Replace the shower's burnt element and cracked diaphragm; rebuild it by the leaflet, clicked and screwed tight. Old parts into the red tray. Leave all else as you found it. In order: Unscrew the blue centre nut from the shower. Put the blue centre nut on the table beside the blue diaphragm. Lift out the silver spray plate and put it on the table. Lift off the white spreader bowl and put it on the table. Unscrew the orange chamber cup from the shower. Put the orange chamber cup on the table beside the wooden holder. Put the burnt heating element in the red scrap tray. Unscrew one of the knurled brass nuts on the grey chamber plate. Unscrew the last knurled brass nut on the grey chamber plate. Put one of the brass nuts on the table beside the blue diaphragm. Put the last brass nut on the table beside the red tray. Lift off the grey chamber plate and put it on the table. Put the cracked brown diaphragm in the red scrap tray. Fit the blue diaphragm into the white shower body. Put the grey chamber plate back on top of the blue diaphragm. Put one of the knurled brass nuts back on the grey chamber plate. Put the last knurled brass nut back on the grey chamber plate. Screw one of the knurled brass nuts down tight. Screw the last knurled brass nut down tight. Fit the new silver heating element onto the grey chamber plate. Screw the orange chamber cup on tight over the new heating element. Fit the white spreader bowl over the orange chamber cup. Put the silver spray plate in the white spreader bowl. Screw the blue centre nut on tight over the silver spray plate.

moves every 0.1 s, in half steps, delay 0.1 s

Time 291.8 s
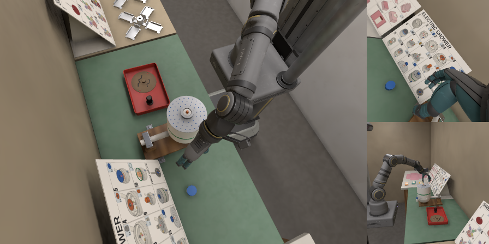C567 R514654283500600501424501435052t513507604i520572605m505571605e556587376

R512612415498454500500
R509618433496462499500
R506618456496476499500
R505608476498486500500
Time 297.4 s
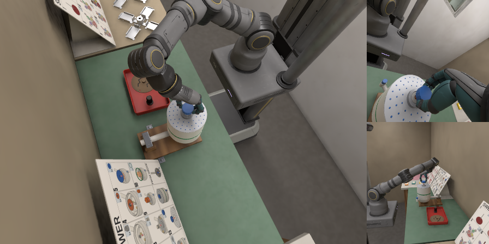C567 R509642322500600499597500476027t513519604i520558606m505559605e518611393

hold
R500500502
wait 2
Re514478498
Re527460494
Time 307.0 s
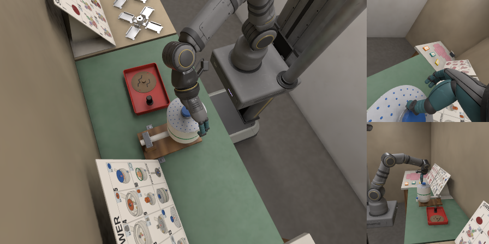C567 R515646312500600500546500411055t528505604i520574605m506573605e549585391

R470506524500484502500t482492501
R479508534500484500500t482484501
R491508539500484500500t484477501
R505508539500486498500t492472501
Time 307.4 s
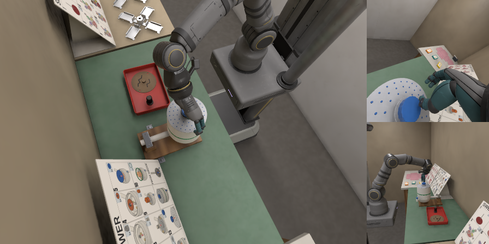C567 R511645313500600499556500417034t510526601i520574605m506573605e546586391

R518506531500486500500t500474500
R528502518500486500500t507484500
R528500504500486500500t510493501
R527498496500486500500t512500502
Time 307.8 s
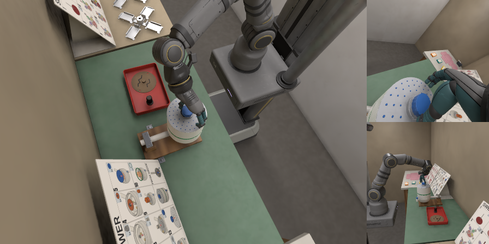C567 R513647318500600499563500422065t500496601i520574605m506573605e547585393

R522498485500486500500t511505501
R517500478500486500500t508510501
R506500473500486500500t503513501
R496500471500484500500t497512501
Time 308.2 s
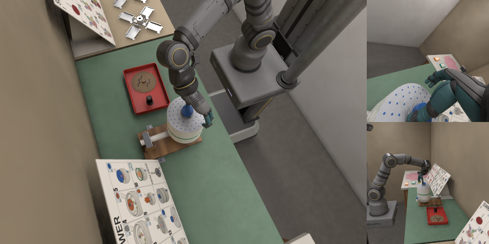C567 R517646317500600500569500427068t516492603i520574605m506573605e547585392

R483500478500484500500t491510500
R472502484500484500500t487507501
R464504497500484500500t481502501
R462506509500486500500t480496501
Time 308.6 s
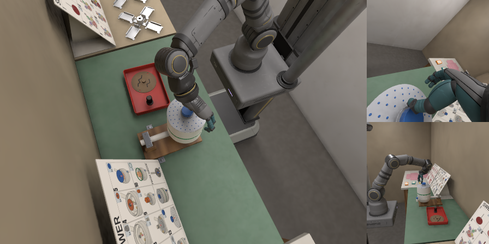C567 R517646313500600500575500434049t529512602i520574605m506573605e543588389

R470508514498490500500t480488501
R478508513t485481500
Rt493476500
Rt500479500
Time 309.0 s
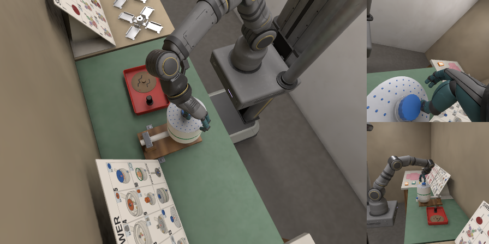C567 R513646314500600500579500439042t504518602i520574605m506573605e540590388

R497500504500500500500t505487500
R497500504t507494500
R496500512500494500500t508503502
R497498522500490500500t507506502
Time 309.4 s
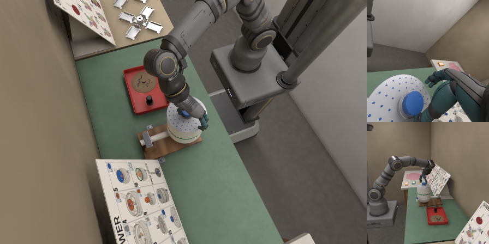C567 R512647315500600500580500439063t506498602i520574605m506573605e539591388

R504498529500486500500t507507502
R512500530500486500500t508507501
R523500525500486500500t508507501
R528500518500486498500t508508501
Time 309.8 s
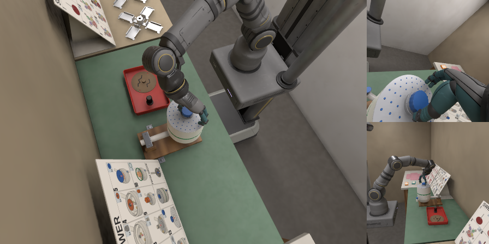C567 R512647319500600499584500446061t509500604i520574605m506573605e540590389

R532498504500486500500t506509500
R531498494500486500500t503510500
R526498485500486500500t500511500
R517500478500486498500t496510500
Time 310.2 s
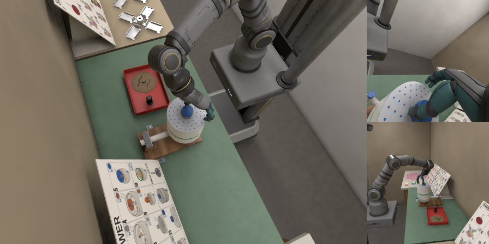C567 R517647321500600499588500453059t520502604i520574605m506573605e542589390

R505500475500484500500
R494500473500484500500t492504501
R481502479500484500500t490499501
R471504488500486500500t488494501
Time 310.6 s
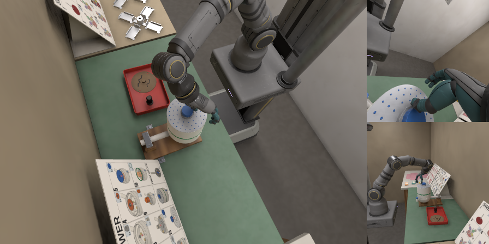C567 R520646317500600500592500461045t523516604i520574605m506573605e540591387

R460504497500486500500t486489500
R451506505500486500500t488483500
R446506527500484500500t493479500
R453504548500484500500t500480500
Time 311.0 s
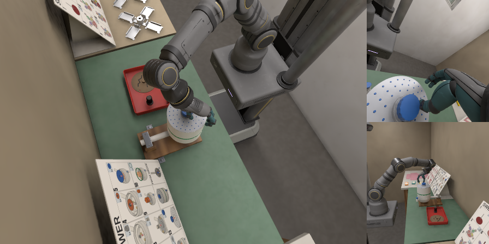C567 R515646315500600500595500469043t507518603i520574605m506573605e535595383

R472500543t504490500
R487500522500494500500t506500501
Rt506504501
hold
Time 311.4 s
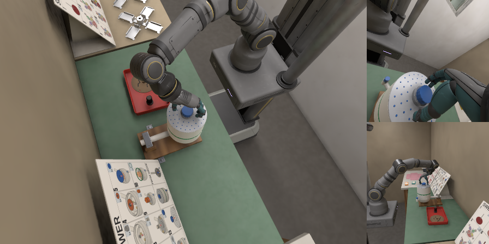C567 R509647322500600500597500476060t509500604i520574605m506573605e533597384

R500498500
hold
Rt500501500
hold
hold
R500498502
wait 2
Rt500505500i500495500m500495500
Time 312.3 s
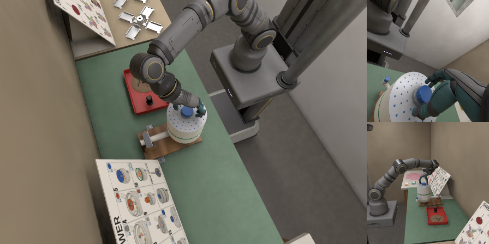C567 R509647322500600500597500476056t513505605i520574605m506573605e533597384

hold
Ri500495500m500495500
Rt500504500i500495500m500495500
Rt500504500i500495500m500495500
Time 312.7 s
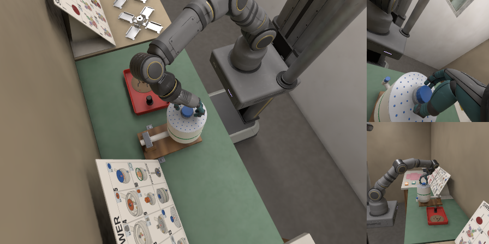C567 R509647322500600500597500476046t513509605i520568605m506568605e533597384

Rt500504500i500495500m500495500
Rt500504500i500495500m500495500
Rt500504500i500495500m500495500
Rt500504500i500495500m500495500
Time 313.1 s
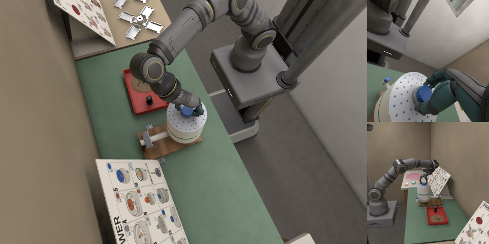C567 R509647322500600500597500476035t513514605i520562605m506562605e533597384

Rt500504500i500495500m500501500
Rt500505500i500495500m500501500
Rt500502500i499500500
Rt500507499i499496499m500495499
Rt501515496i498491497m499491497
Rt502521493i499487496m499488496
Rt502520494
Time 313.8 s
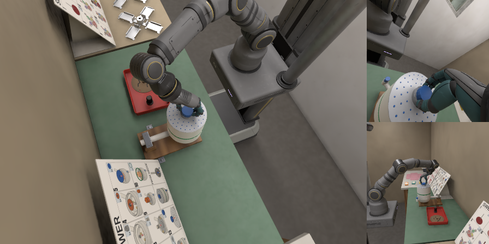C567 R509647322500600500597500476028t513519605i520558605m505560605e533597384

R500498500500508500500t502520494m500489497
R500498500500520500500t501520494i498488497
R500498500500538500500
R498498500500552500500
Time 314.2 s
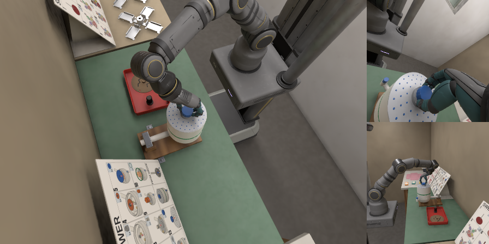C567 R509647322500600500595500470026t513519604i521557605m505559605e534596385

R498498500500564500500
R498498502500568500500
R498500502500570500500
R498498502500570500500
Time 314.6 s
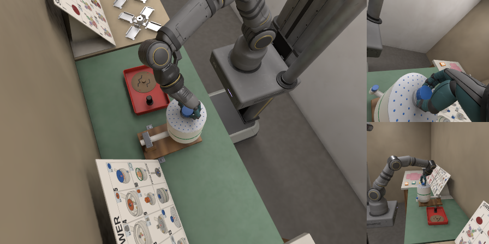C567 R509647322500600500577500436026t512519604i521557605m506559605e539590391

R498498502500570500500
R498498502500570500500
R496498501500570500500
R496498501500568500500
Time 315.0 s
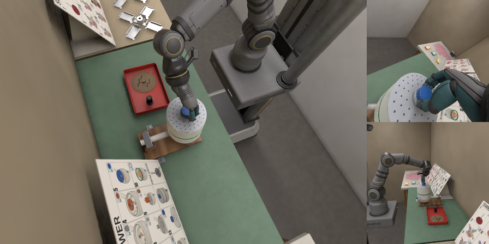C567 R509647322500600500542500409026t512519604i521557605m506560605e550584395

R496498501500568500500
R496498501500568500500
R496498503500570500500
R496498503500570502500
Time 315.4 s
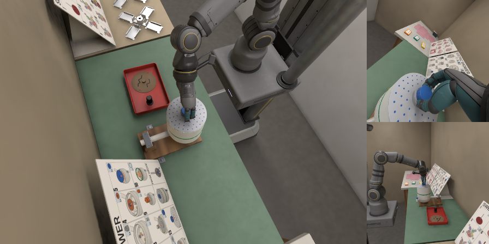C567 R509647321501600500501500400026t512519604i521557605m506560605e561580397

R496498503500570502500
R496498503500570500500
R496498503500570500500t503520494m499488495
R496498503500570500500
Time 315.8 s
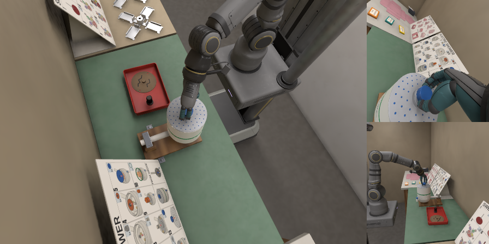C567 R509647321500600499459499409026t510520604i521557605m506560606e571579399

R496500503500496500500t508520495
hold
Rt510520495m499486496
hold
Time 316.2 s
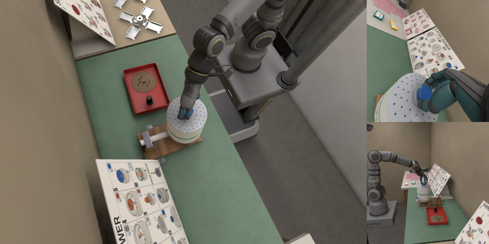C567 R509647321500600499455499411026t511520604i521557605m505560605e572579399

hold
R498500502500516500500
R498500502500532500500
R498500502500544500500
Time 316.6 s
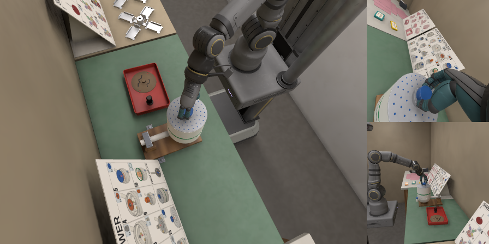C567 R509647321500600499451499413026t511519604i521557605m506560606e572579399

R496500503500544500500
R496500503500532500500t510521494m499487495
hold
Rt512522493
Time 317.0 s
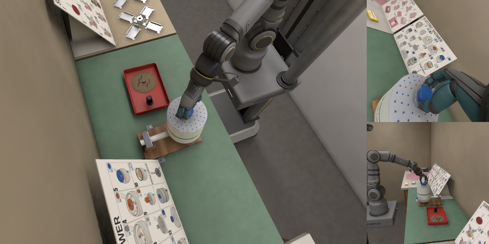C567 R509647321500600498433498426026t508519604i521555605m506560606e575579399

hold
Rt513522493
Rt511516496i497493498m499490496
Rt504506499i499498499m500496499
R495502505502502498500t500499500i500501500m500501500
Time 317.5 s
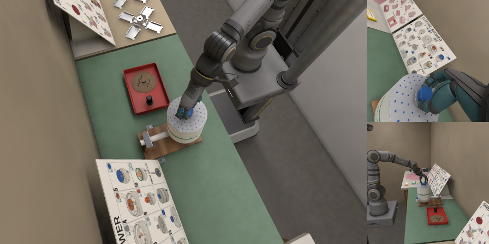C567 R509647321500600498433498426026t509519604i521555605m506561605e575579399

R495500505t500499500i500501500m500501500
R495500505t500498500i500502500m500502500
Rt500498500i500502500m500502500
R496496503t500495500i499507500m499505500
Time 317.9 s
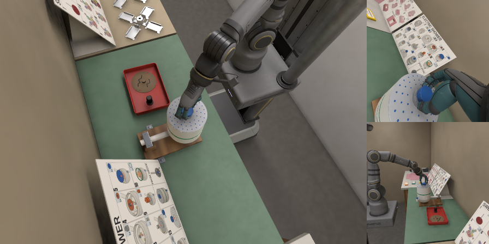C567 R509647321500600499432499427031t508517604i522559605m507563606e575579399

R497482504t502491500i499513499m499509499
R499464504t503487500i498518499m499513499
R509438511t503485500i498516500m500515500
R517420521t502489500m500509500
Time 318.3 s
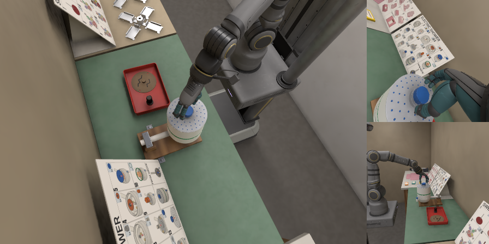C567 R509643322500600499432500427055t511507604i521575605m506574605e576579399

R526410532
R529416536502500500500t501498500
R527438536
R522460529502500498500
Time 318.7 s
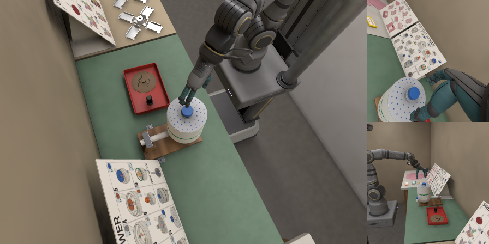C567 R514628327500600499432499427070t512498604i520581605m506581605e585579402

R512482518
hold
hold
R498500502
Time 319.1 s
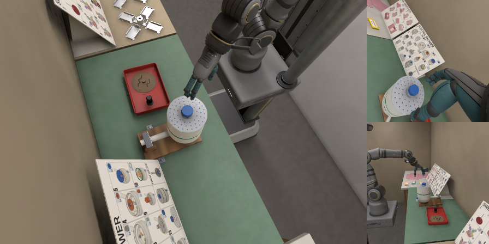C567 R516624330500600500432500427070t512498604i520581605m506581605e589580404

hold
hold
hold
hold
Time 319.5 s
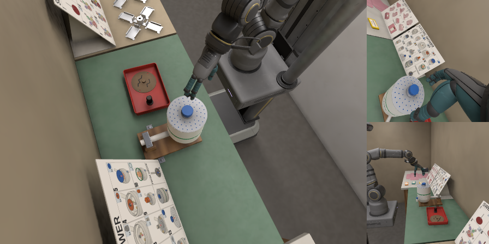C567 R516624330501600500432500427070t512498604i520581605m506581605e589580404

hold
hold
hold
hold
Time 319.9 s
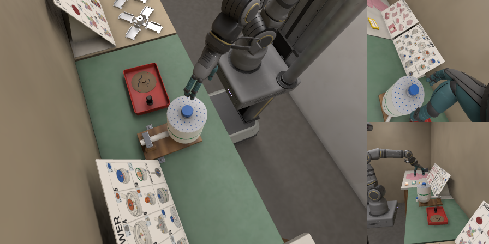C567 R516624330501600500432500427070t512498604i520581605m506581605e589580404

done
